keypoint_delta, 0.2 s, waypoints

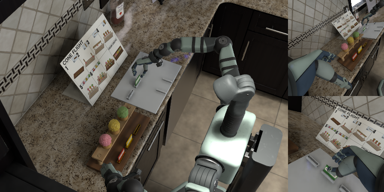R -3 1403 1219, -23 90 -38, -95 -12 28, 25, tips 12 21 104, 18 58 105, 3 58 105, -10 59 102. L -78 1247 578, 29 91 29, 71 0 -70, 81, tips 13 10 103, 18 -89 104, 3 -90 105, -11 -90 102. Base. Camera 1506, 2 79 61, 100 -2 0

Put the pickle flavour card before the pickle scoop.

R504510532495500504504501501t500500500i500500500m500499500r500499500 L500500499 B500500500
